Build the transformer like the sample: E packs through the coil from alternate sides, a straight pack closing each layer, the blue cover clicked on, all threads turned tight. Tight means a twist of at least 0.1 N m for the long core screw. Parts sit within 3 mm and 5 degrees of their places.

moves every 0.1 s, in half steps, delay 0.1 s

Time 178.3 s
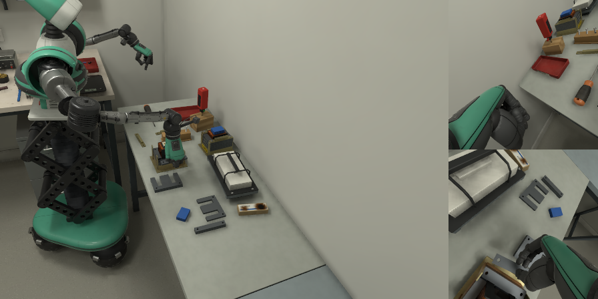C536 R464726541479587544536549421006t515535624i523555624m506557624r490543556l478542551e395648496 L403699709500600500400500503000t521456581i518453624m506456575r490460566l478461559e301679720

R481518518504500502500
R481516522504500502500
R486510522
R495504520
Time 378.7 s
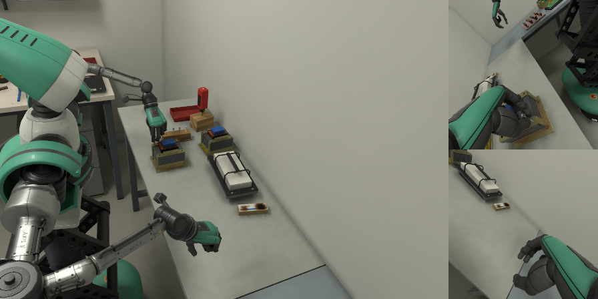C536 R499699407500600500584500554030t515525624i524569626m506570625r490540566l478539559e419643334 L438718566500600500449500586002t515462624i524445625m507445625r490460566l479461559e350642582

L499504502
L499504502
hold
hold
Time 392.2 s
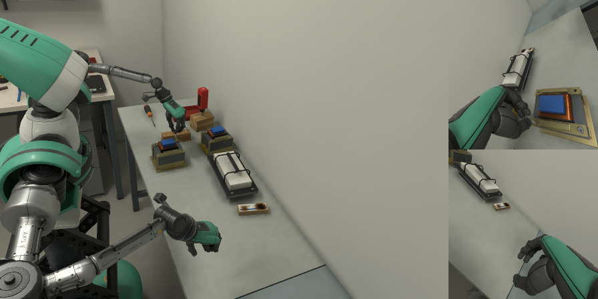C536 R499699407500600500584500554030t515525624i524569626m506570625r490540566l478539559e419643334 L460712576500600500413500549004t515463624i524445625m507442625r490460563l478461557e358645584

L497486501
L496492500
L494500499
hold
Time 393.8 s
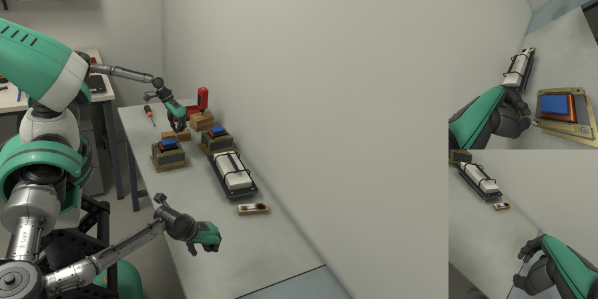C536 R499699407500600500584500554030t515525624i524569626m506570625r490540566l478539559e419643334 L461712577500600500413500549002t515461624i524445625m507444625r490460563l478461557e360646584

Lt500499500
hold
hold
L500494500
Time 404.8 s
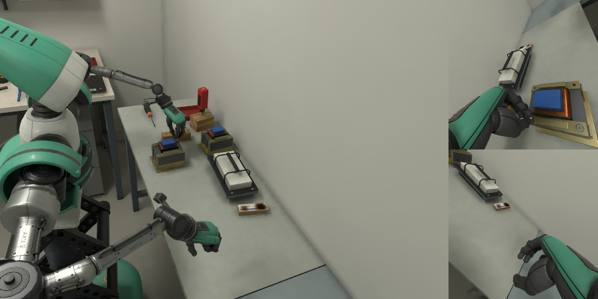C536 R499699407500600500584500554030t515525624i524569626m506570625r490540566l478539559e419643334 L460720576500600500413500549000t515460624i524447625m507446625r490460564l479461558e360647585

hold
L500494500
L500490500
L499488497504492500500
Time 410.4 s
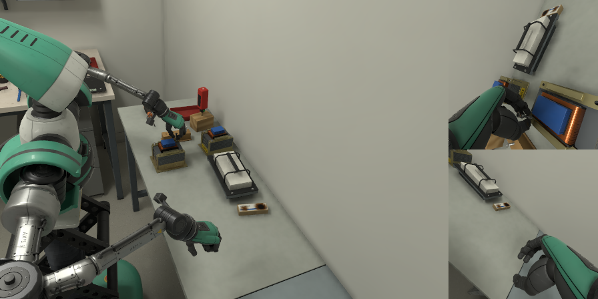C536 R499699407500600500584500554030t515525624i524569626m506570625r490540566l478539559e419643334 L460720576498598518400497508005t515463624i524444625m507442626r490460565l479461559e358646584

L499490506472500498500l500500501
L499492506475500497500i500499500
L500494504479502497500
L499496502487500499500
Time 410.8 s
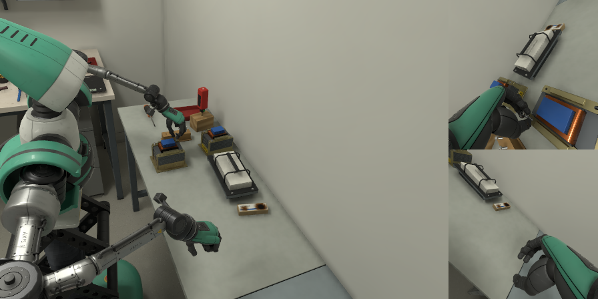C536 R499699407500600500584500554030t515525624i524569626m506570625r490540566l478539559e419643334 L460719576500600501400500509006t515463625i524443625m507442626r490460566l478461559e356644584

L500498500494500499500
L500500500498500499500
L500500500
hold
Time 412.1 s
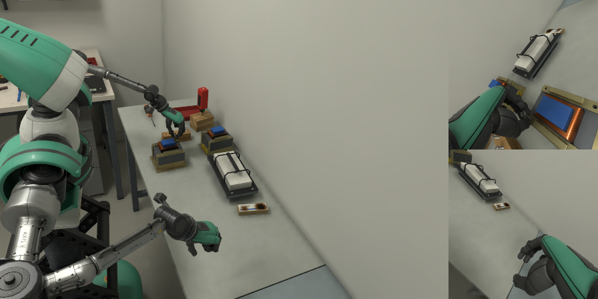C536 R499699407500600500584500554030t515525624i524569626m506570625r490540566l478539559e419643334 L460720576500600500400500509002t515462624i523445626m506444625r490460567l479461560e356644584

L509500495
L509500500
L506500505
L502500510
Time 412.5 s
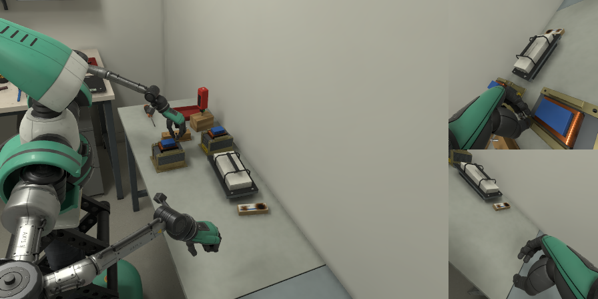C536 R499699407500600500584500554030t515525624i524569626m506570625r490540566l478539559e419643334 L461720575500600500400500509002t515462624i523445626m506444625r490460567l479461560e357645584

L496500509
L494500504
L495500496
L499500493
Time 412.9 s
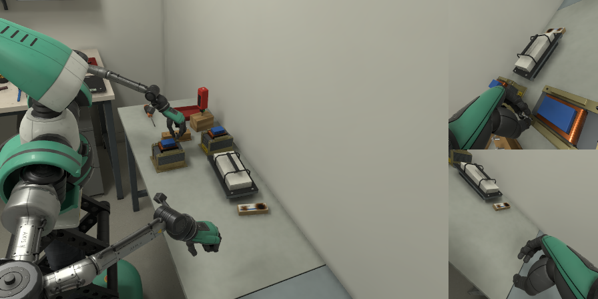C536 R499699407500600500584500554030t515525624i524569626m506570625r490540566l478539559e419643334 L460720577500600500400500509002t515462624i523445626m506444625r490460567l479461560e357645584

hold
hold
hold
L496500505
L493500506
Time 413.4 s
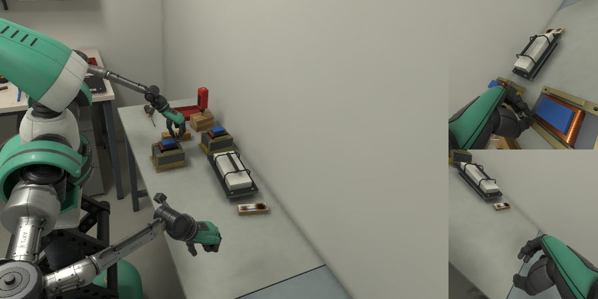C536 R499699407500600500584500554030t515525624i524569626m506570625r490540566l478539559e419643334 L460720576500600500400500509002t515462624i523445626m506444625r490460567l479461560e356645584

L493500506
hold
L496500498
L498500495
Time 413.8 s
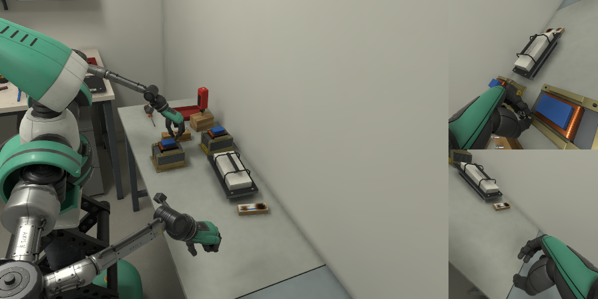C536 R499699407500600500584500554030t515525624i524569626m506570625r490540566l478539559e419643334 L459720577500600500400500509002t515462624i523445626m506444625r490460567l479461560e356644584

L499498493
L501498494
L500498500
L500500504
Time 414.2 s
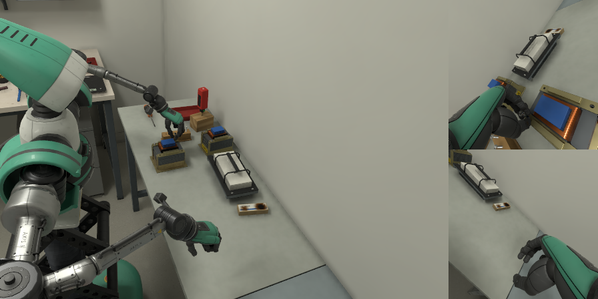C536 R499699407500600500584500554030t515525624i524569626m506570625r490540566l478539559e419643334 L459720576500600500400500509002t515462624i523445626m506444625r490460567l479461560e356644584

L503500508
L506500507
L506498505
L507498503
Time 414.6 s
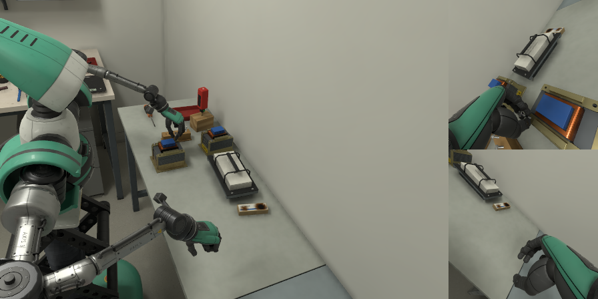C536 R499699407500600500584500554030t515525624i524569626m506570625r490540566l478539559e419643334 L460720577500600500400500509002t515462624i523445626m506444625r490460567l479461560e356644584

L502500501
L496500498
L495500496
L499500493
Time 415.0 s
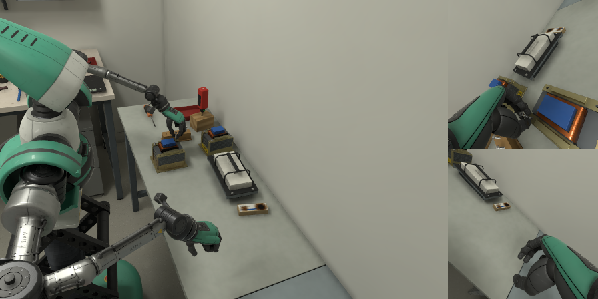C536 R499699407500600500584500554030t515525624i524569626m506570625r490540566l478539559e419643334 L460720577500600500400500509002t515462624i523445626m506444625r490460567l479461560e356644584

hold
hold
hold
hold
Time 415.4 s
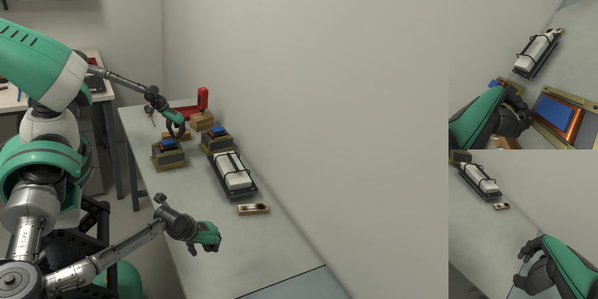C536 R499699407500600500584500554030t515525624i524569626m506570625r490540566l478539559e419643334 L460720576500600500400500509002t515462624i523445626m506444625r490460567l479461560e356645584

L501494498t500496500i500505500m500505500
L501490498
Lt500496500
Li500503499m500500499r500500499l500500499
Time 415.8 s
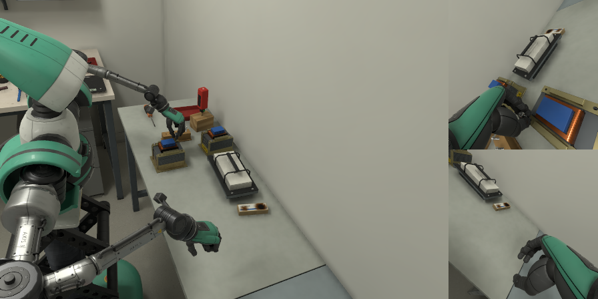C536 R499699407500600500584500554030t515525624i524569626m506570625r490540566l478539559e419643334 L460719576500600500400500509000t515460625i524448626m506448625r490460567l479461560e356644584

Lt500498499r500500498
Ll500500498
Lt500497499m500501500r500499498
hold
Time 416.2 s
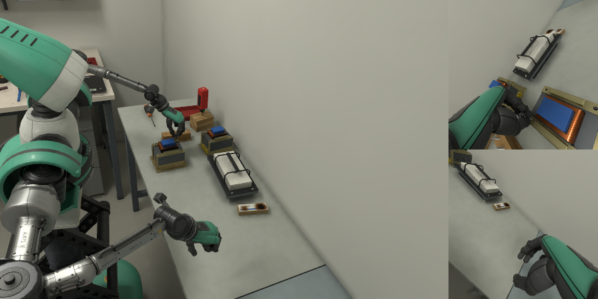C536 R499699407500600500584500554030t515525624i524569626m506570625r490540566l478539559e419643334 L460719576500600500400500509000t515460624i524450626m506448624r490460565l478461558e356644584

hold
L499500502t501497499
L498500504i499502499
L496500505
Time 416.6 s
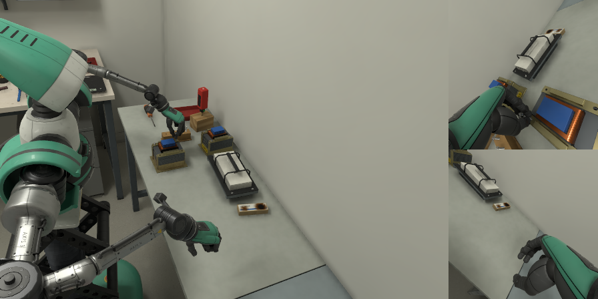C536 R499699407500600500584500554030t515525624i524569626m506570625r490540566l478539559e419643334 L460719577500600500400500509000t515459624i524450625m506448625r490459564l478461558e356644584

L497500505
L501502503
L504502502t500499500i500501500
L502502501
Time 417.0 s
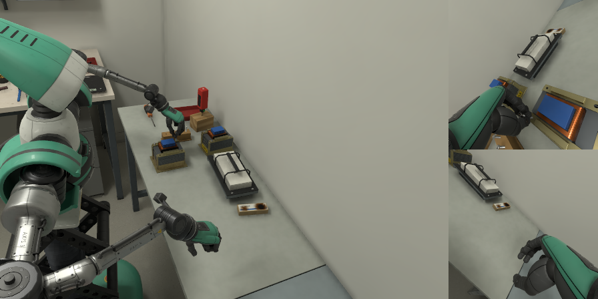C536 R499699407500600500584500554030t515525624i524569626m506570625r490540566l478539559e419643334 L460720577500600500400500509000t515458624i523451625m506449625r490459564l478461558e356644584

L496502498
L495502497
L495500497
L498500499
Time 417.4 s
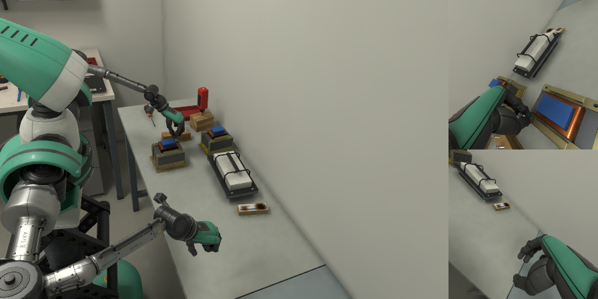C536 R499699407500600500584500554030t515525624i524569626m506570625r490540566l478539559e419643334 L459720577500600500400500509000t515458624i524451625m506449625r490459564l478461558e356644584

L502502501m500501500
L504502500
L505502498
L504502495
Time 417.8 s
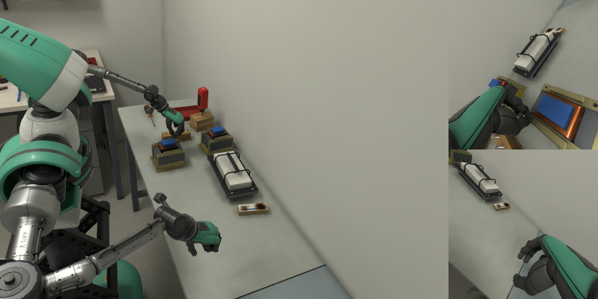C536 R499699407500600500584500554030t515525624i524569626m506570625r490540566l478539559e419643334 L460720577500600500400500509000t515459624i524451625m506449625r490459564l478461558e356644584

hold
L500500496
L499500497t500498499
hold
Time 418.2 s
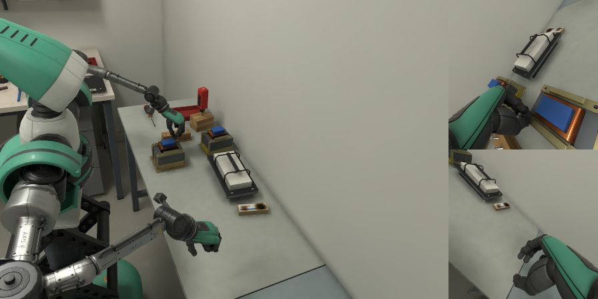C536 R499699407500600500584500554030t515525624i524569626m506570625r490540566l478539559e419643334 L460721576500600500400500509000t515459624i524451625m506449625r490459564l478461558e356645584

hold
Lt500499500i500501500
L502498496t501500500i500501500
L503498493t500501500i500499500m500499500
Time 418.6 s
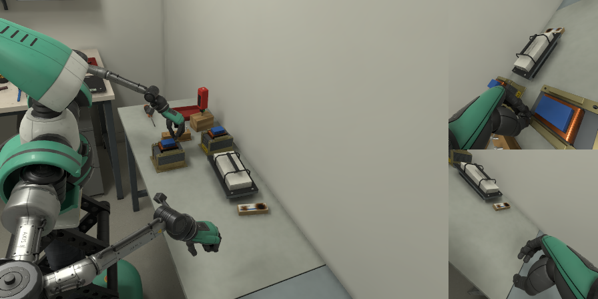C536 R499699407500600500584500554030t515525624i524569626m506570625r490540566l478539559e419643334 L460721576500600500400500509000t515459624i524450626m506450625r490459564l478461558e357645584

L504496491t500502500i500499500m500498500
L506496496t500502500i501495501m500496500
L508496502t500502500i500496500m500495501
L506498507i500495500m500496501
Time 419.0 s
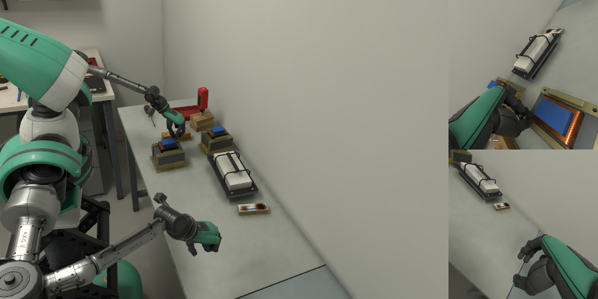C536 R499699407500600500584500554030t515525624i524569626m506570625r490540566l478539559e419643334 L461720575500600500400500509000t514463625i524450625m506447625r490459564l478461558e357645584

L499498511i501494500m500498500
L491500509t501500500i501491501
L486500507
L487500499i500499499
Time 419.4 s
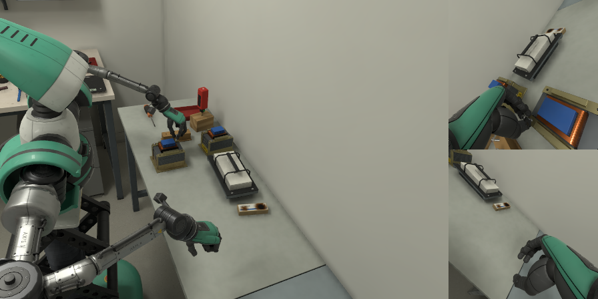C536 R499699407500600500584500554030t515525624i524569626m506570625r490540566l478539559e419643334 L460720577500600500400500509004t515464625i524444626m506444625r490459564l478461558e356645584

L491498491i500502499
L497500488t500499499
L503500488t500499500m500501500
L506500496
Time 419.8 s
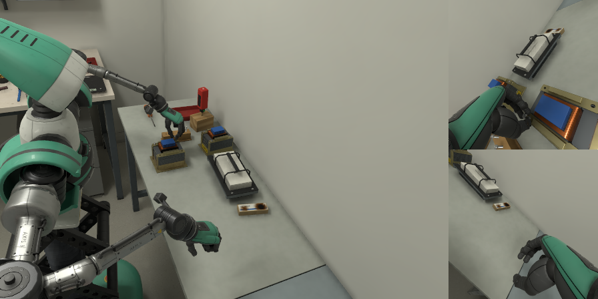C536 R499699407500600500584500554030t515525624i524569626m506570625r490540566l478539559e419643334 L459720575500600500400500509004t515463624i524444625m506443625r490459564l478461558e356644584

L505498504m500502500
L502498505
Lt500498499m500502499
hold
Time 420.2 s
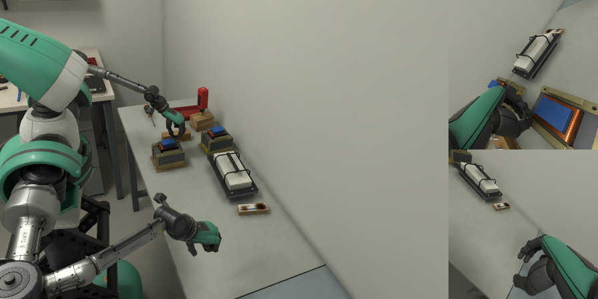C536 R499699407500600500584500554030t515525624i524569626m506570625r490540566l478539559e419643334 L460720576500600500400500509004t515463625i524445625m506444626r490459564l478461558e356644584

hold
Lm500499500
Lt499500500m500499500
hold
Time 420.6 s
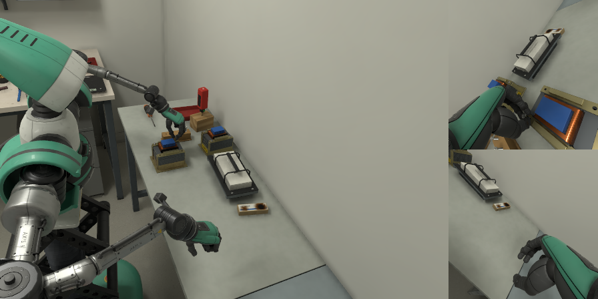C536 R499699407500600500584500554030t515525624i524569626m506570625r490540566l478539559e419643334 L460720576500600500400500509002t515462624i524445625m506445625r490459564l478461558e356645584

hold
hold
Lt500502500i500498500m500499500
Lt500503500i500497500m500497500r500500501l500500501
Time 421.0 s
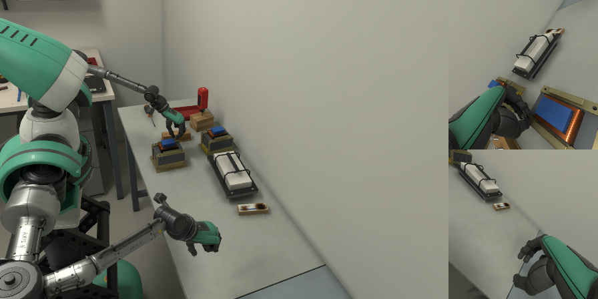C536 R499699407500600500584500554030t515525624i524569626m506570625r490540566l478539559e419643334 L460720576500600500400500509002t515462624i524445625m506444625r490459564l478461558e356644584

Lr500500502
Ll501500501
Ll501500501
L504500502
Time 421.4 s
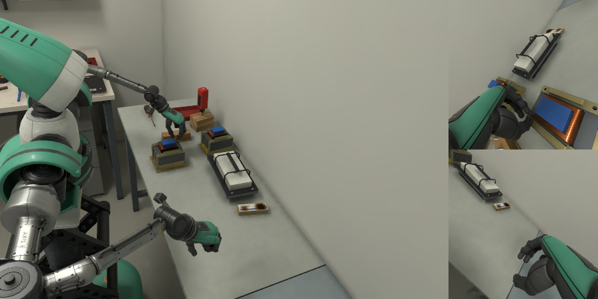C536 R499699407500600500584500554030t515525624i524569626m506570625r490540566l478539559e419643334 L460720576500600500400500509008t514465624i524442625m506442625r490459566l479461559e356644584

L507500503
L505500504r500501500
L497498507
L489498504
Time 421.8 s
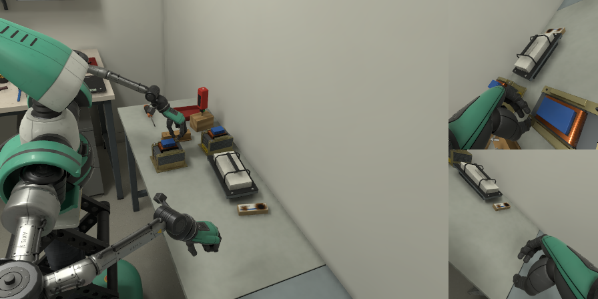C536 R499699407500600500584500554030t515525624i524569626m506570625r490540566l478539559e419643334 L461720577500600500400500509008t514465624i524442625m506442625r490460566l479461559e357645584

L488500497
L493500490
L499500488
L507500490
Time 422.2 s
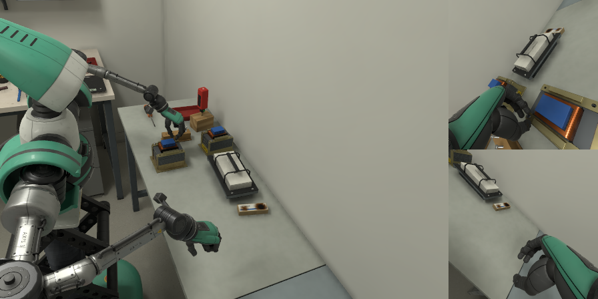C536 R499699407500600500584500554030t515525624i524569626m506570625r490540566l478539559e419643334 L459720576500600500400500509008t514465624i524442625m506442625r490460566l479461559e356644584

L511500494
L508498502
L499498506
L495500506
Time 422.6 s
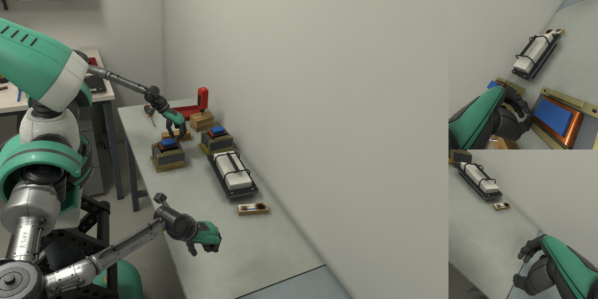C536 R499699407500600500584500554030t515525624i524569626m506570625r490540566l478539559e419643334 L461720576500600500400500509008t514465624i524442625m506442625r490460566l479461559e357645584

hold
hold
hold
Lt501505500i500495500m500495500
hold
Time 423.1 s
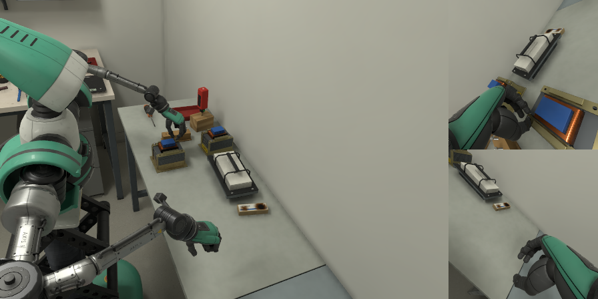C536 R499699407500600500584500554030t515525624i524569626m506570625r490540566l478539559e419643334 L460720576500600500400500509010t515466624i524441625m506440625r490460566l479461559e356645584

hold
hold
L500496500
L500490500
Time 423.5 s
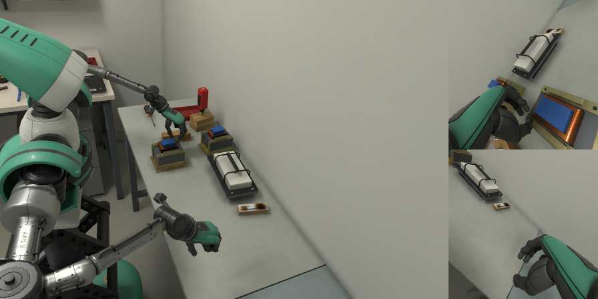C536 R499699407500600500584500554030t515525624i524569626m506570625r490540566l478539559e419643334 L460720576500600500400500509018t515469624i524437625m506437625r490460566l479461559e356644584

L500488500
L500492500
hold
hold
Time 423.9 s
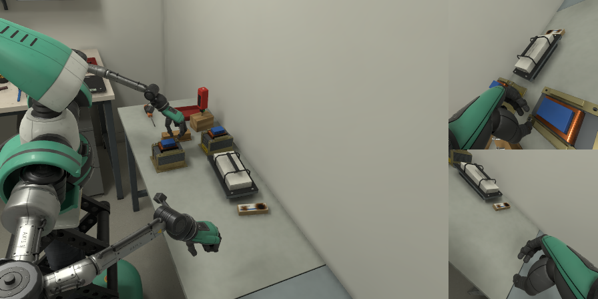C536 R499699407500600500584500554030t515525624i524569626m506570625r490540566l478539559e419643334 L460718576500600500400500509018t515469624i524437625m506437625r490460566l479461559e356644584

L500486500
L501474507500502500500
L506474536500514500500
L510482569500524500500
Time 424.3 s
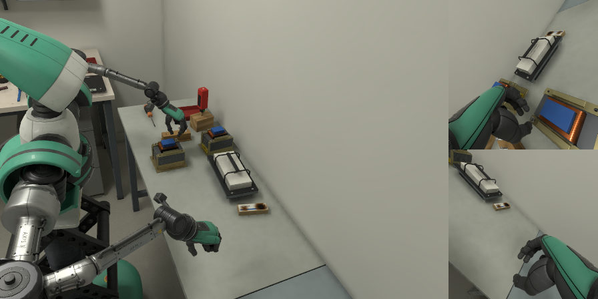C536 R499699407500600500584500554030t515525624i524569626m506570625r490540566l478539559e419643334 L461715579500600500401500513018t515470624i524437625m506437625r490460566l479461559e356644584

L515488588500530500500
L516492595500534500500
L515494597500536500500
L513494592501534498500
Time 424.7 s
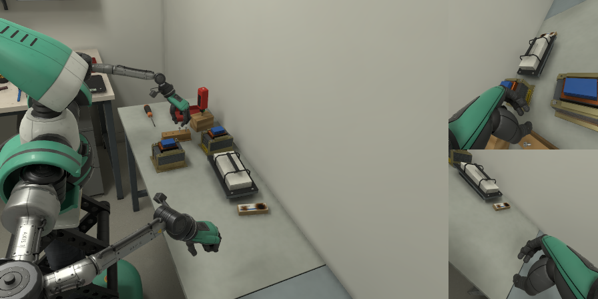C536 R499699407500600500584500554030t515525624i524569626m506570625r490540566l478539559e419643334 L464713599499600500407500536018t515470624i524437625m506437625r490460566l479461559e364649585

L511496573501526498500
L508496554501518498500
L504498530502510501500
hold
